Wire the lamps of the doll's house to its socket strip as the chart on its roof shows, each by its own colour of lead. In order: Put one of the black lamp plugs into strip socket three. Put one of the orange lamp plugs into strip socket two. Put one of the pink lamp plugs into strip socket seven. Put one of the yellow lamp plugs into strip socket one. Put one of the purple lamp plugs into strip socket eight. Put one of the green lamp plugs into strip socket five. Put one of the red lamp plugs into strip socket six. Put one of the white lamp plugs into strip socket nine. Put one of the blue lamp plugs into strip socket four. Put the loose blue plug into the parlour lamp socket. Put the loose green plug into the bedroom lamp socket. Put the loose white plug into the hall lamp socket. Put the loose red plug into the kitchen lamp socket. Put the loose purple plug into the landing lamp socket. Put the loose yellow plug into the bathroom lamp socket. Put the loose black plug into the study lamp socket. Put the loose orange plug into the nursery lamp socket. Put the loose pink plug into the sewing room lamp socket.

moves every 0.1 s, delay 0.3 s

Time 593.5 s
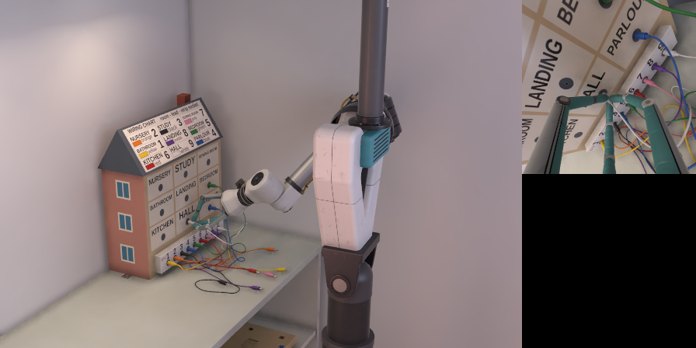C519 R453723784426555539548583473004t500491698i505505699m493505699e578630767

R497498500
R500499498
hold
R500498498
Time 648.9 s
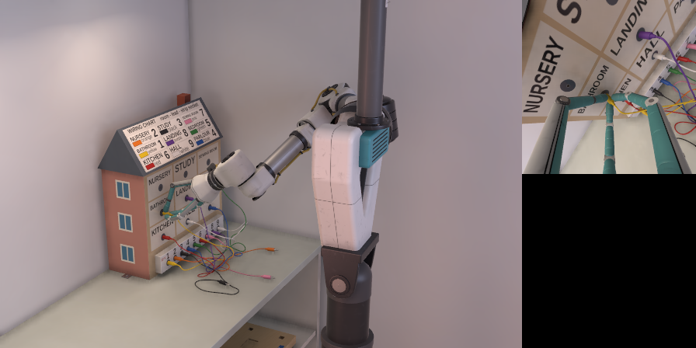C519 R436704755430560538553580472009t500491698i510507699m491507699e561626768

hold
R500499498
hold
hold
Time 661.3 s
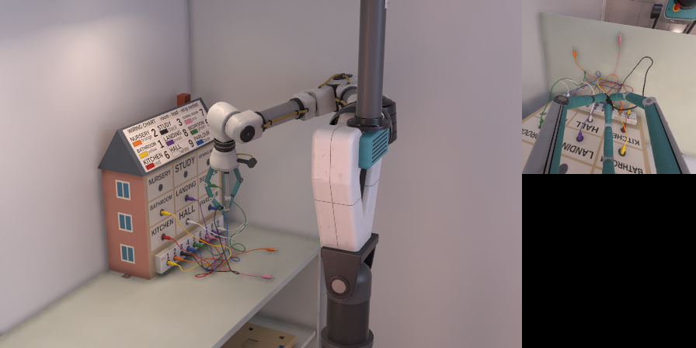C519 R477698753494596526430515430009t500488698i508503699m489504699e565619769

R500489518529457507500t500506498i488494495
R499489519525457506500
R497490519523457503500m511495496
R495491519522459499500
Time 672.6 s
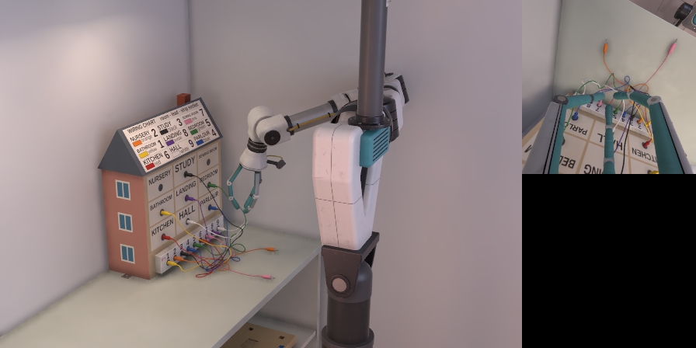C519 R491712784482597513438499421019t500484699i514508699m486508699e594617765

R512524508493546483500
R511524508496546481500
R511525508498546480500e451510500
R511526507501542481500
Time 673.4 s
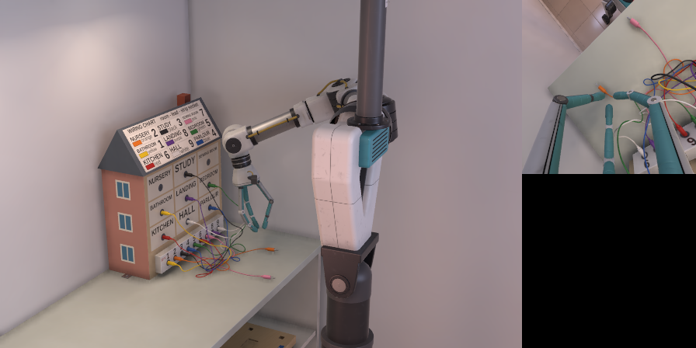C519 R503731789526596491406527519019t500484699i514508699m486508699e566622768

R506510502
R503504500
hold
hold
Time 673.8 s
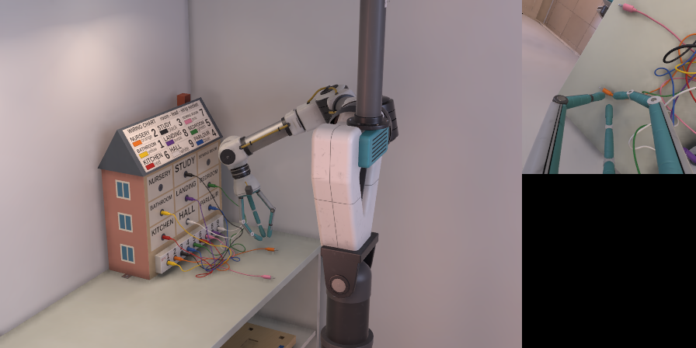C519 R506738792532594488413535534019t500484699i514508699m486508699e558626767

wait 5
R504508496499497501500
R508516494499494501500
R509520494499494500500
R507517496
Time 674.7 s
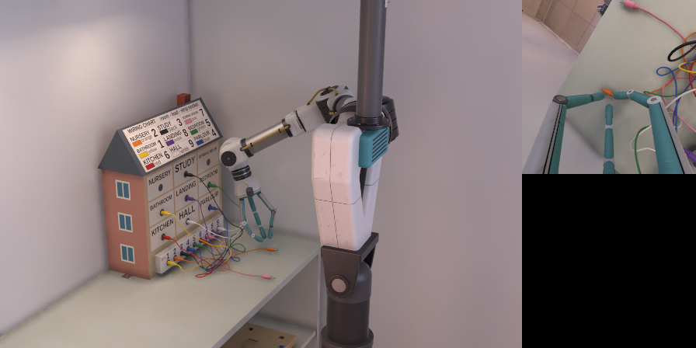C519 R507739792532594488412534534019t500484699i514508699m486508699e558627767

R504512497
R503507498
R503502498
R504500498
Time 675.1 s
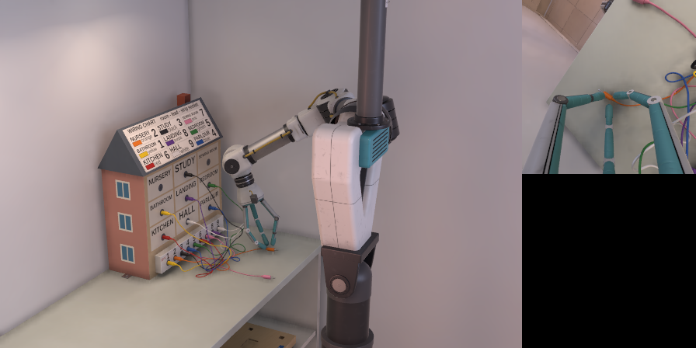C519 R509746791533594489410535528019t500484699i514508699m486508699e559629767

R504500497
R505500497
Rm500500501
hold
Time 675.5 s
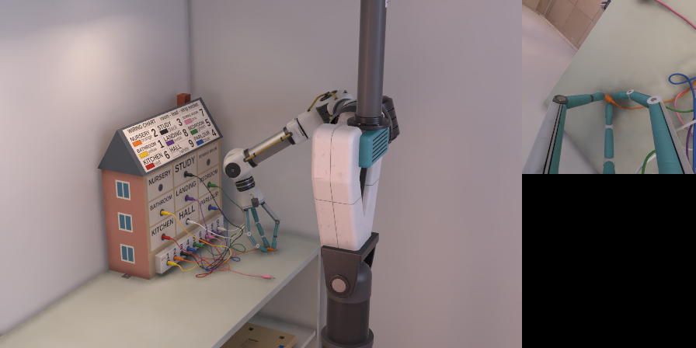C519 R510747790533594489410534528019t500484699i514508699m486508699e559630767

Rt500499501m499500501
hold
hold
Ri498499500m502499500
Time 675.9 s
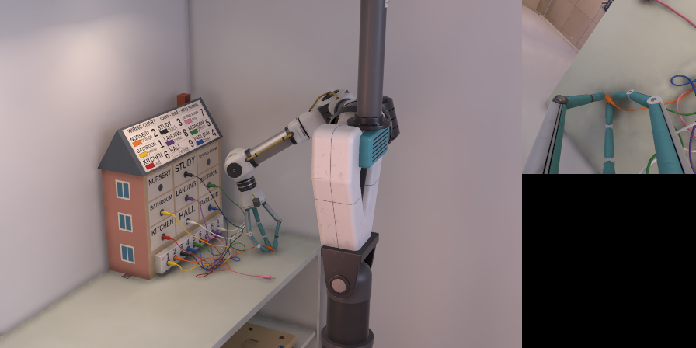C519 R511747790533594489410534528018t500485699i514508699m487508699e560630767

R502500498t500500499i496498500m504498500
R503500498t500500499i496498500m505498500
Ri496498500m505498500
Rt500498501i500500501m500500499
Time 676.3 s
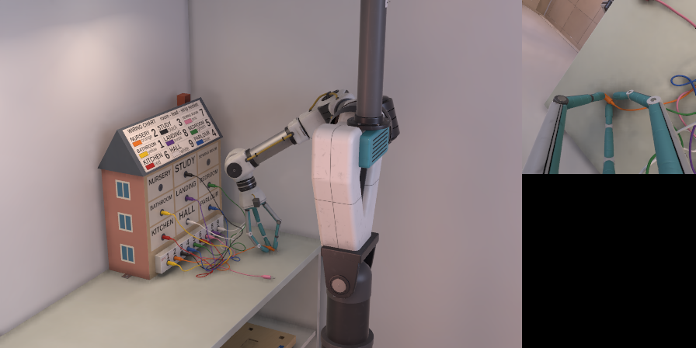C519 R511747790533594489410534528017t500484700i513507699m488507700e560630767

R502499498t500503500i495497498m505497498
R502498498t500507498i490495496m510494496
R502496498t500511496i486493494m514492494
R502493498t500509497
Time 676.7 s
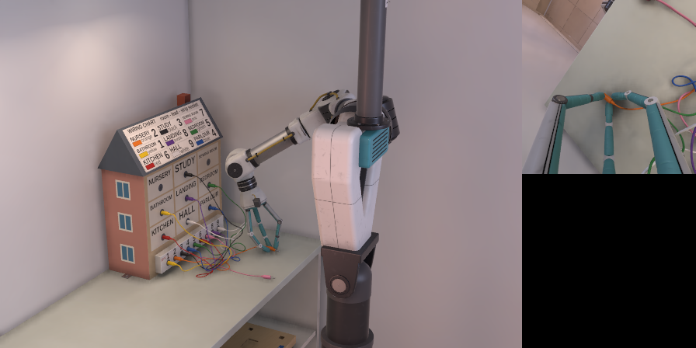C519 R511747790533594489410534528014t500484699i511506700m490506699e560630767

R502490498
R502485498m513493495e505492501
R503483498e504491502
R502486498
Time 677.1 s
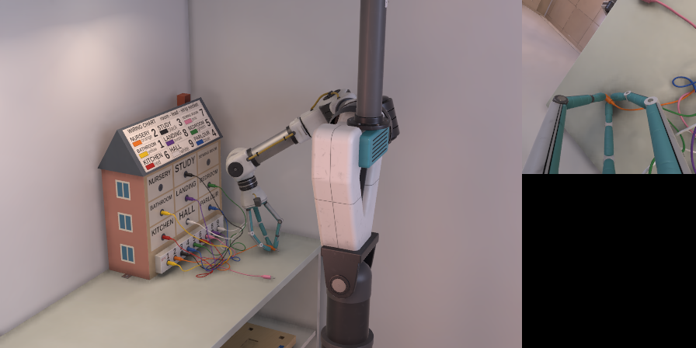C519 R512746790533594489410534528010t500486698i509505699m491505699e561630767

R502493498500501500500
R501497498
hold
hold
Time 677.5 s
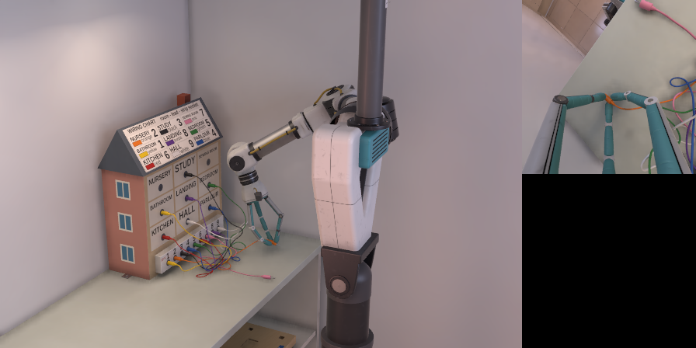C519 R512742790533594489410534528010t500486698i509505699m491505699e563627768

R500489498
R499479497500499500500t500507498m512494496
R496464494500497502500
R493455490499493504500i488495496m511494496
R488450485499485508500m512494495
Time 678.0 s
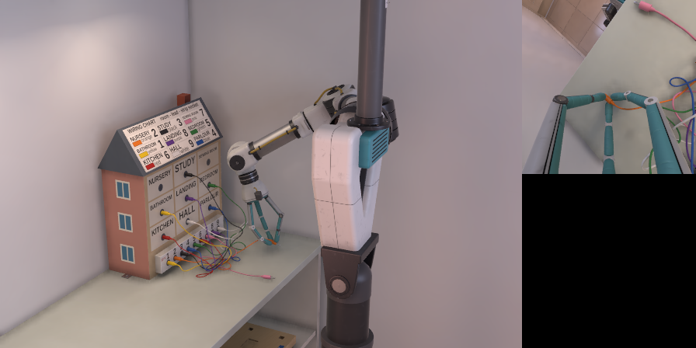C519 R512741790532594489411534529010t500486698i509505699m491505699e564626768

R483451481498476511500t500504498
R480456477499468513500i488496495m513495495
R478462476500464513500t500504499i488497495e518487500
R476467474502462511500
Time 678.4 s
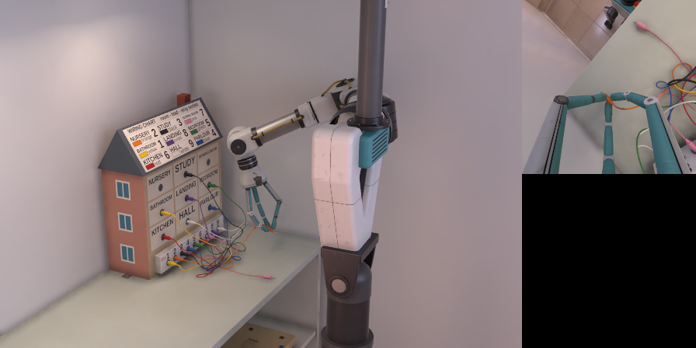C519 R509727787529595491407530521009t500488698i509504699m491504699e570621768

R474470474504461509500i488497496m513496495
R472474472508460507500
R471476471511460506500
R470477470515459504500
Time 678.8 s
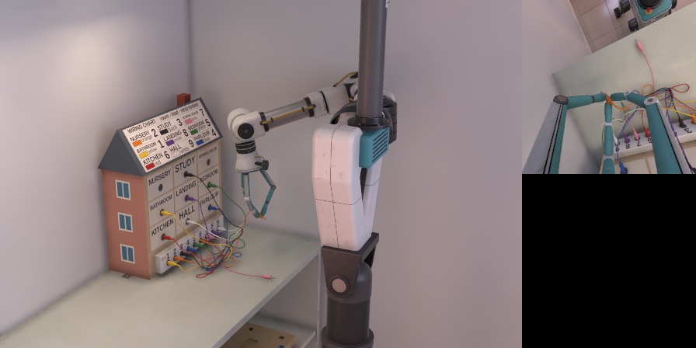C519 R501714780515599500403515480009t500488698i509504698m491504699e578616768

R470479470519459503500
R470482470523460503500i487497495
R471484469526460504500e485504500
R472485470527460505500e490506500
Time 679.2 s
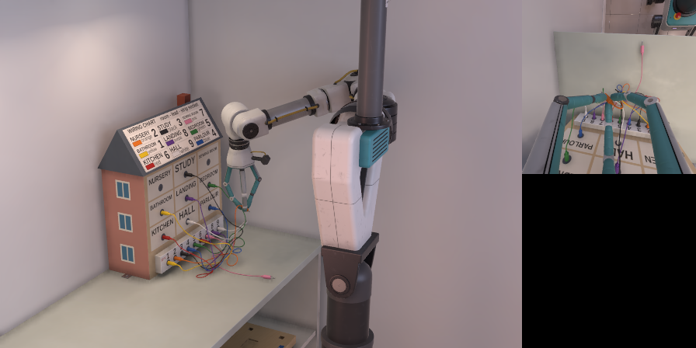C519 R489705772503598518423514438009t500488698i509505699m491504699e576616769

R473486472527460506500t500503499m513496495e496507500
R474487475526460507500
R475487477524460508500
R477486479521460506500
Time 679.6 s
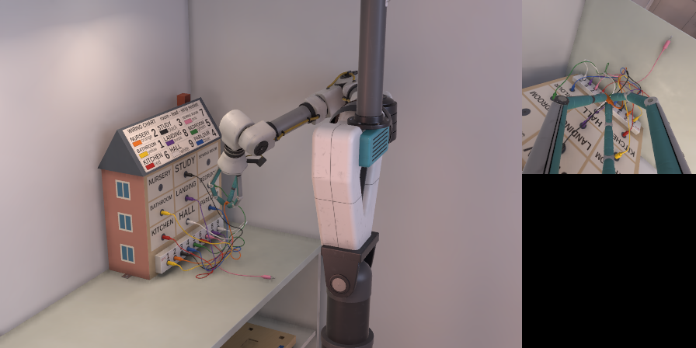C519 R477699764484589544460535415008t500488698i509505699m491504699e570617769

R479486482519460503500
R480485485518461499500i487498495
R480486486519462496500m514496495
R479485488522465493500e513493500
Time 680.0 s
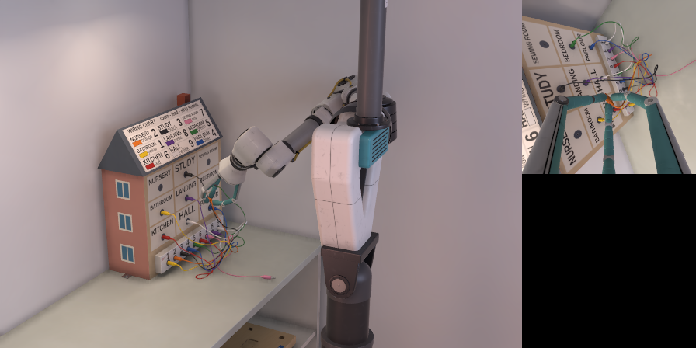C519 R466693756454571552499559419009t500488698i509505699m491505699e572620769

R477487490525468493500m513496495e500493500
R472488495523476495500t500502500
R469490499518485497500
R471493503510493499500m514496495
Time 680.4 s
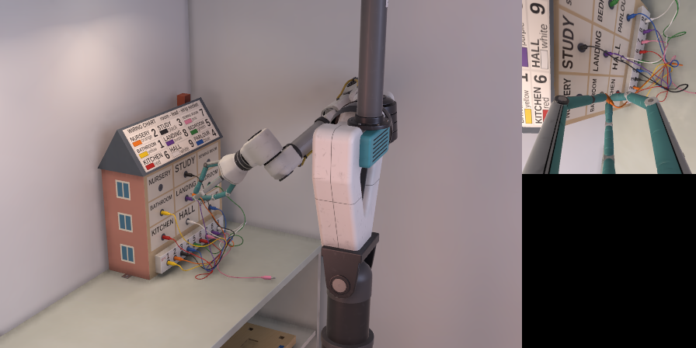C519 R457688751434563542535574443009t500489698i509505698m491505699e578620768

R476495505i486497496
R486498505501499501500
R493498502i487498496
Ri486498495
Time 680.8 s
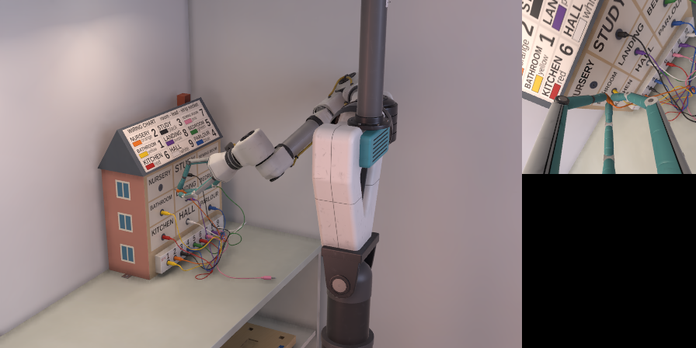C519 R447685751428557540549582471009t500488698i509505698m491505699e571618769

R499498499
hold
hold
hold
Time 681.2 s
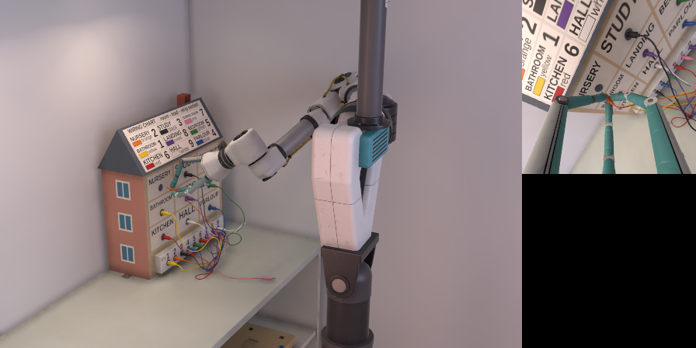C519 R443684752428556540549583472009t500488698i509505699m491505699e569618769

Rm514497495
hold
Rt500501499
hold
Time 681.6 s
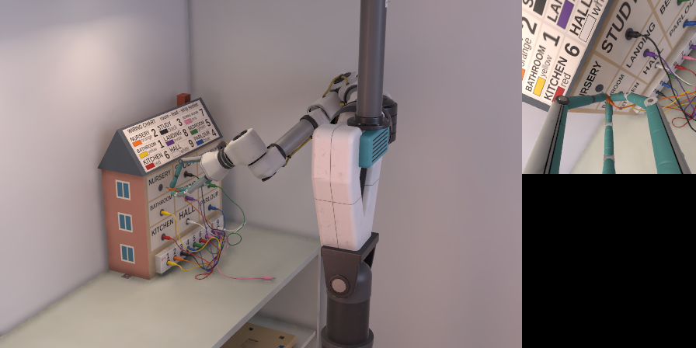C519 R442684752428556540549583472009t500488698i509505699m491505699e568618769

hold
hold
hold
R499498499498500496500t500503500i483496494m519494493
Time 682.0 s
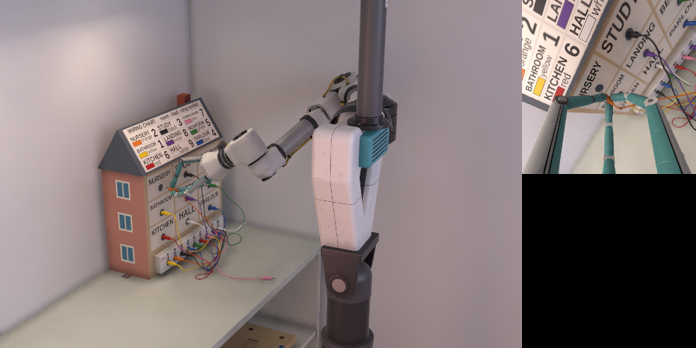C519 R442684752428556540549583472009t500488698i509505699m491505699e568618769

R498497500497499493500t500508498i478494491m523492490
R497496501496498490500t500509497m524492489
R496496501496498490500i477493490
R496496501497499493500
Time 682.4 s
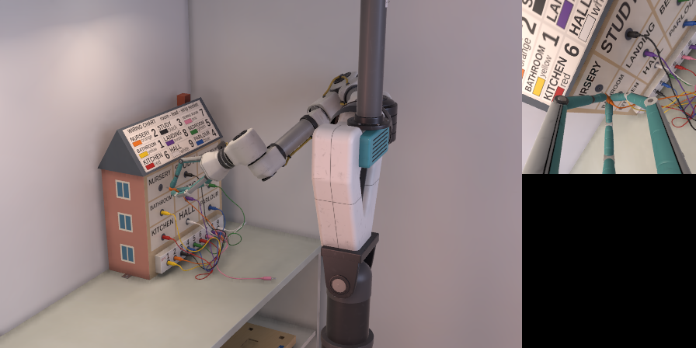C519 R442684753428557539550582472009t500488698i509505699m491505699e568617769

R495497501t500506498m523492490
R494498501i477494491
R493499502
R492499503
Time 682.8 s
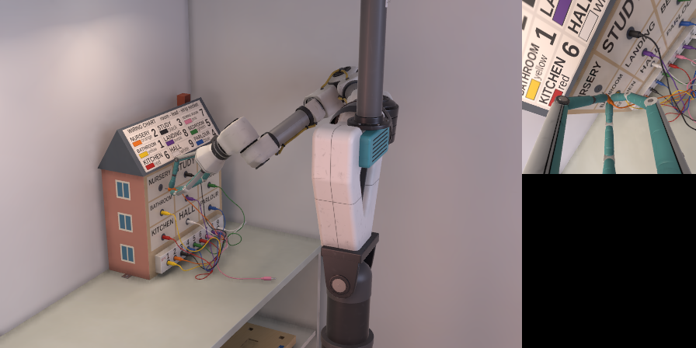C519 R441684753434567535559575469007t500490697i508505699m492505699e566613769

R492498503
R492498502m523493490
R493497502
R494498502t500505499
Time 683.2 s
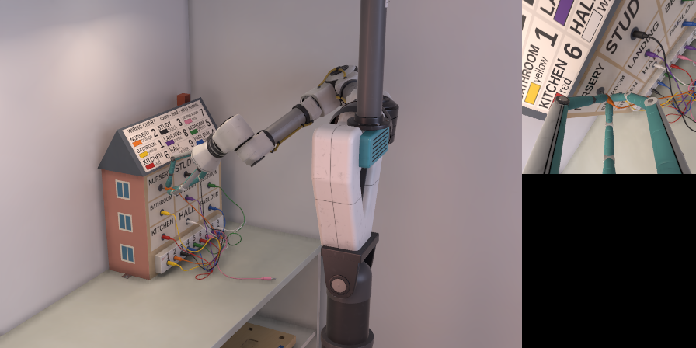C519 R439684755435567535560574469007t500490697i508506699m492505699e564613769

R495498502
R498499500i478493491
R500499499
R501499499
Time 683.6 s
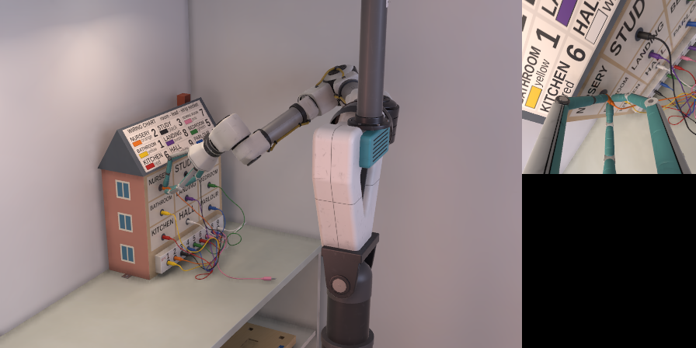C519 R437684756435567535560574469008t500491697i508507699m491507699e563612769

Rm524492490
Rt500504499
hold
hold
